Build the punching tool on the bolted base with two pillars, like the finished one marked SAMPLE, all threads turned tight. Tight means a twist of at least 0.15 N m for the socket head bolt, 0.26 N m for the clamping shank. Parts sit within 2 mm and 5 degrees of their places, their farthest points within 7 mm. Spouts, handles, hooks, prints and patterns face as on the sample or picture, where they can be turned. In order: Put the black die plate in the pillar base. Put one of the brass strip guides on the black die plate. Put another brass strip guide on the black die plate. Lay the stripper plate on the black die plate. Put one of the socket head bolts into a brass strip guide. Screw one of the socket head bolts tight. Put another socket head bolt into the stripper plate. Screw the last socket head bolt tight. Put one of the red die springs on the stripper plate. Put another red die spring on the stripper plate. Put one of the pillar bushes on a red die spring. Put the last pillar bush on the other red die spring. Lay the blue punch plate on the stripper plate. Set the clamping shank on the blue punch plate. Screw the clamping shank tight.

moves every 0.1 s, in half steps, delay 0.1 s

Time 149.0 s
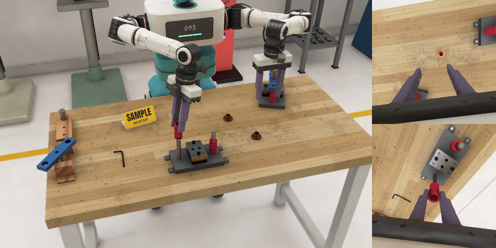C536 R490700520484598488560500420029e443634575 L575696562500600500403500475068e612648624

hold
R501502502
R499504503
R498508501
R500512500
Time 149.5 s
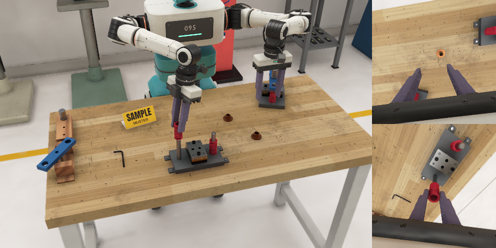C536 R490701520484598488560500420029e442634575 L575696562500600500403500475068e612649624

R500518500
R500526500
R500536500
R500546500
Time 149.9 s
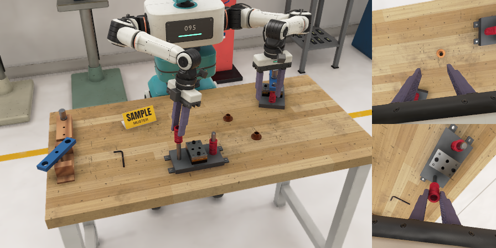C536 R490706520484598488560500420029e442635575 L575696562500600500403500475068e612649624

R500552500499500498500
R500556500e496520493
R500552500e501518494
R501546502e504516495
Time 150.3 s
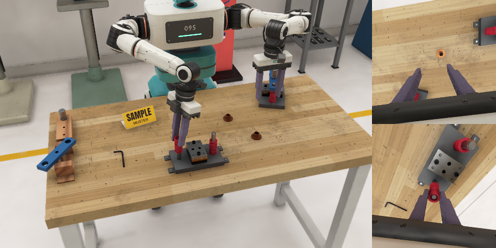C536 R490718520485598488560499420029e441640573 L575696562500600500403500475068e612649624

R501536502
R500526500
R500518500
R500512500
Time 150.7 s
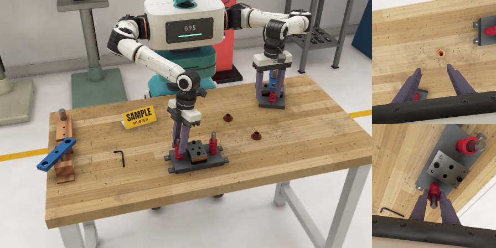C536 R490725520485598488560499420029e441643572 L575696562500600500403500475068e612649624

hold
hold
R500500500502500499510
hold
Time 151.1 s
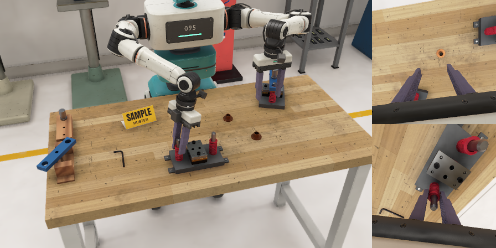C536 R490726520485598488560499420029e442644572 L575696562500600500403500475068e612649624

R500500500500500500500
hold
hold
hold
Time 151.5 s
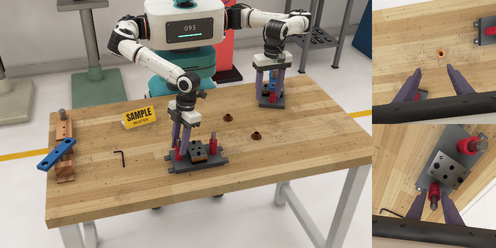C536 R490726520485598488560500420039e442644572 L575696562500600500403500475068e612649624

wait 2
R499496498 L503500501
R499488498 L508500502
R500468500 L526500507
R502448503 L544500512
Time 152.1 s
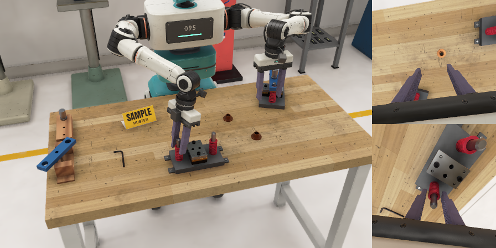C536 R490724520485598488560500420039e441643572 L576696562500600500403500475068e612649624

R507432510 L566500517
R514428517502500499503 L577500519
R528448536503498498500 L570500516
R543476558505498497500 L554500513
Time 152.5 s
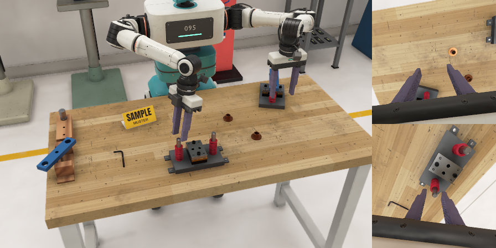C536 R492711522485598488560499420039e441637574 L589696565500600500403500475068e618650631

R555500574505498497500 L533500507
R563516583504498495500 L515500505500500500500
R567524588506496494500
R566528591506496494500 L500500500
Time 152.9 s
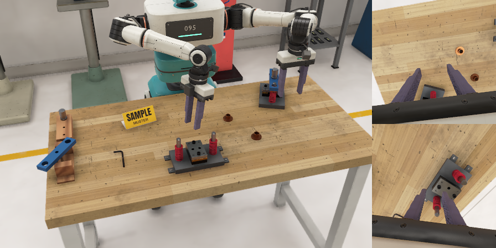C536 R505710539489599491562500422042e444634575 L597696567500600500403500475068e621651635

R568528589506496494500
R568528589506496494500
R567528588506498494500
R567526588506498494500e546502508
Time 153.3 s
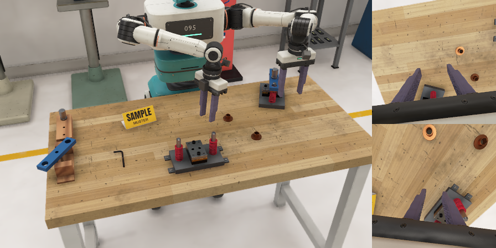C536 R520716559493600494564500423042e450635576 L597696567500600500403500475068e621651635

R565526589506496494500
R565526589506496494500
R563530583506496494500
R557534573506498494500
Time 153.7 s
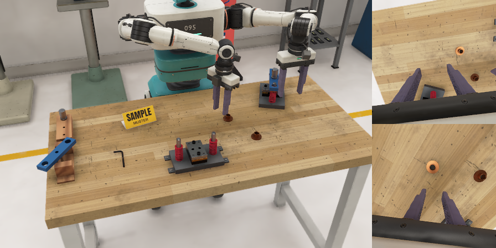C536 R534722578497600498566500425042e462636578 L597696567500600500403500475068e621650635

R539534553504498495500
R525530534
R513522516
R505514504
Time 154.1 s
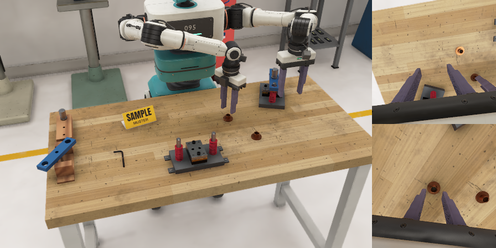C536 R542729589499600500567500426042e470640580 L597696567500600500403500475068e621650635

hold
hold
hold
hold
R498508501
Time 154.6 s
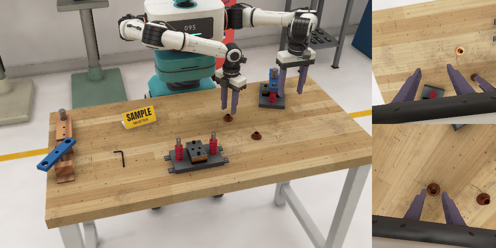C536 R542730589500600500567500426042e471641580 L597696567500600500403500475068e621650635

R498520501
R498530501502500499500
R501534502
R500528500
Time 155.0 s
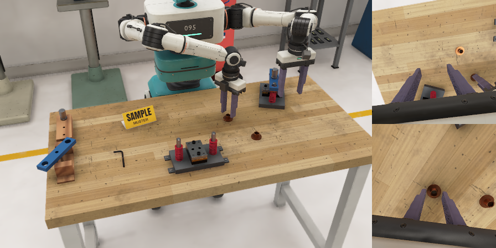C536 R542735589500600501567500426042e471643580 L597696567500600500403500475068e621650635

R500518500
R500508500
hold
R500500500
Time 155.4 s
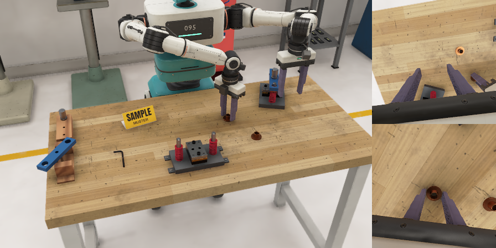C536 R542739589500600501567500426042e472645579 L597696567500600500403500475068e621650635

hold
R500500500500500500460
R500500500500500500460
R500500500498500501460
hold
R500500500500500500479
hold
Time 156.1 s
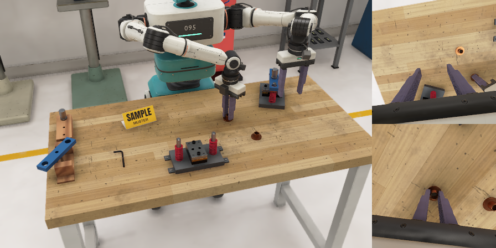C536 R542739589500600500567500426021e472645580 L597696567500600500403500475068e621650635

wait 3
R500496500500500500504
R498490497
R491474489
R483460478
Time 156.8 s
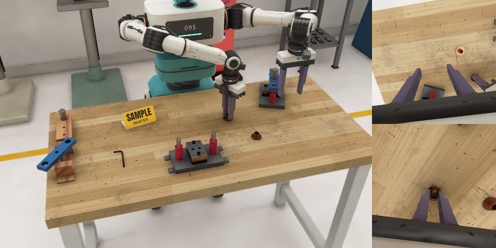C536 R542738589500600500567500426021e471644579 L597696567500600500403500475068e621650635

R467446457500502500500
R455440439
R449442428500502500500
R443448423500504500500
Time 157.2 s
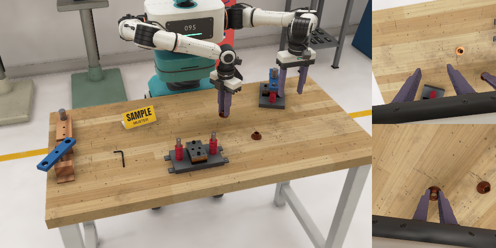C536 R535727580500600500567500425021e462639577 L597696567500600500403500475068e621650635

R438456419
R437462417
R437466414498504501500
R436470413
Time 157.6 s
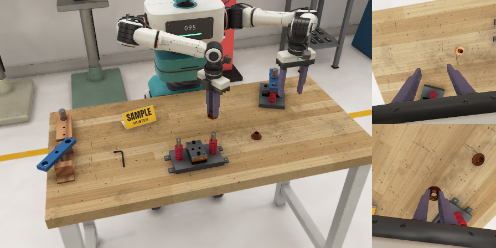C536 R522717563501600500565500424021e449636575 L597696567500600500403500475068e621651635

R435472411498504501500
R435472411500504500500
R436472413
R437472414498504501500
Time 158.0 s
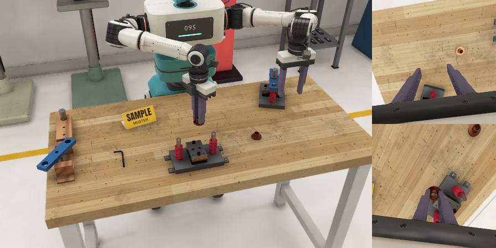C536 R508710543501600500563500422021e439636574 L597696567500600500403500475068e621651635

R439478418
R444486425498502501500
R458500444498502501500
R474512464
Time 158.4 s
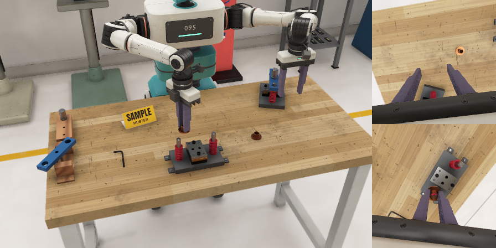C536 R495706526501600500561500421021e436638574 L597696567500600500403500475068e621650635

R488512482
R496508493500500500500
hold
R501502502
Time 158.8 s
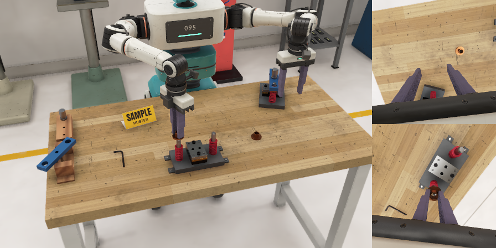C536 R491708521500600500561500421021e436640573 L597696567500600500403500475068e621650635

hold
hold
R500500500500502500500
R500504500
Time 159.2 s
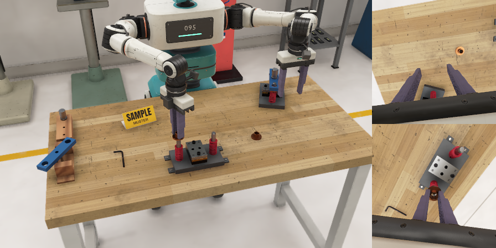C536 R491708521500600500561500420021e436640573 L597696567500600500403500475068e621650635

R500508500
R500512500
R500516500
R500520500
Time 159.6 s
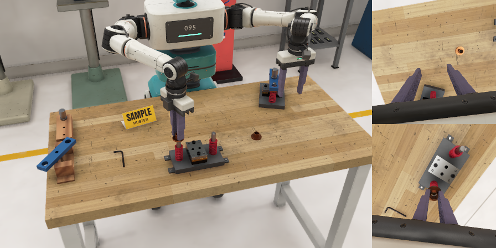C536 R491710521500600500560500420021e436641573 L597696567500600500403500475068e621650635

R500524500
R500526500
R500524500
R500520500
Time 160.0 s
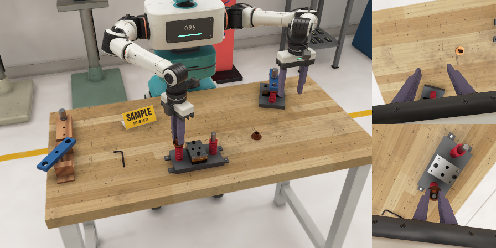C536 R491716521500600500560500420021e436643572 L597696567500600500403500475068e621650635

R498514501
R498510501
hold
R500502500
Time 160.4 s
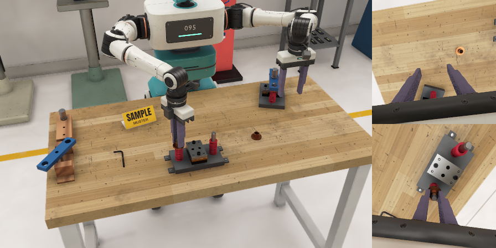C536 R491718521500600500560499420021e436645572 L597696567500600500403500475068e621650635

hold
hold
R500500500500500500510
hold
hold
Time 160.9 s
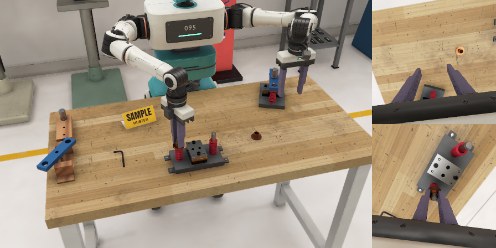C536 R491718521500600500560500420021e436645572 L597696567500600500403500475068e621650635

hold
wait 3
R500494500 L499502498500502500500
R498488501 L493506497498502501495
R498472501 L481518493496506501500
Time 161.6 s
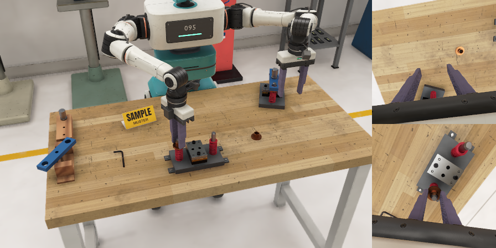C536 R491718521500600500560500420031e436645572 L597696567500600500403500476068e621651635

R492454503 L468532487494510499495
R479440509 L449548481490514499500
R459436517 L436562475487518499500
R435448525e435462521 L428570473486522500495
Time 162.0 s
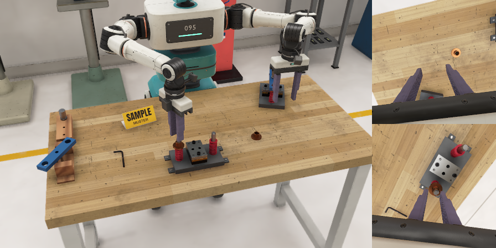C536 R489709522500600500560500420031e433640573 L590703564500600495402499482063e621653634

R416462533501500502500e415470527 L424574471486522500500e488526482
R405472538e405482531 L430574474486520500495
R407476537 L437570477487518499500
R421482532 L456560483490512499500
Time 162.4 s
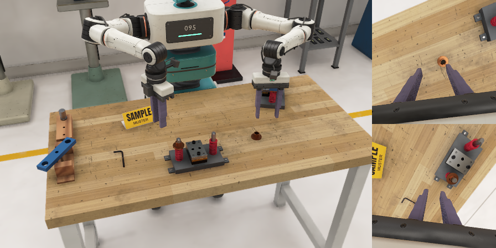C536 R472700528500600499560499420031e416634579 L574719558500599485400499498063e618659629

R442486524 L475546490494508499495
R467492515 L490528495497504499500
R486498507 L496514498498502501495
R494500502 L500504500498500501500
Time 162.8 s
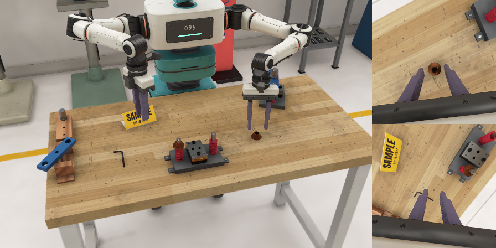C536 R459697533500600500560500420031e403634584 L568729556499598481400500505053e616664627

L501500502500500500494
hold
hold
L502508499
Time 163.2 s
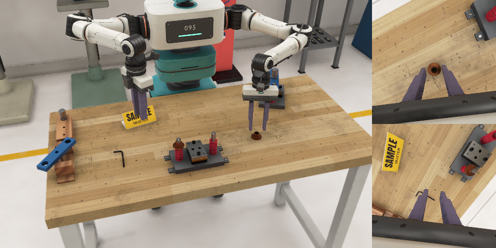C536 R458697534500600500560500420031e403634584 L567730556499598480400500505042e616664627

L502518499498498501500
L500530500
L501532502
L500526500
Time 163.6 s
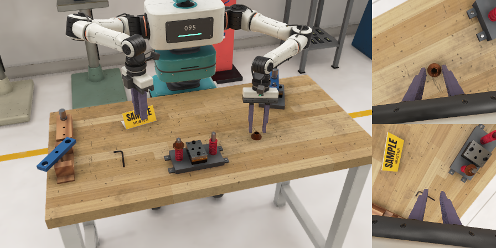C536 R458697534500600500560500420031e403634584 L568733556499598480400500505042e616666627

L500518500
hold
L500502500
hold
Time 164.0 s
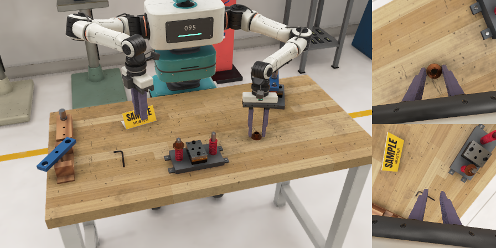C536 R458697534500600500560500420031e403634584 L568738556499598480400500505042e616668628

hold
L500500500502500499460
L502500499502500499460
L500500500500500500460
L500500500500500500465
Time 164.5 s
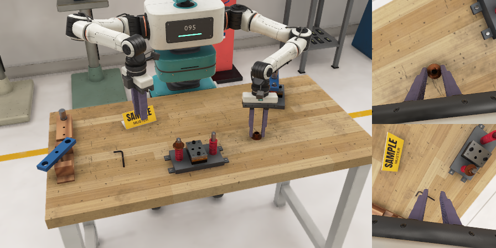C536 R458697534500600500560500420031e403634584 L568738556499598480400500505025e616668627

hold
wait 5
L500496500500500500504
L499490498
L492476495
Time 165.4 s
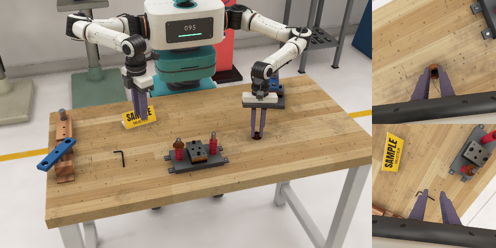C536 R458697534500600500560500420031e403634584 L568737556499598480400500505020e616668627

L483462489500502500500
L466448477
L448440467500504500500
L432438458
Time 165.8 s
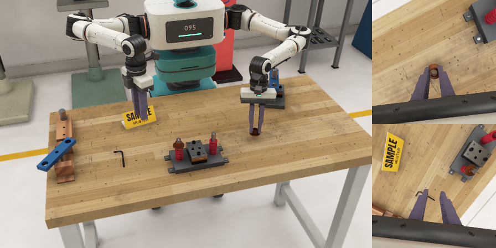C536 R458697534500600500560500420031e403634584 L564730553499598480400500506021e613665624

L423440452500504500500
L421442449499506498500
L418442448497506499500
L417442446498504501500
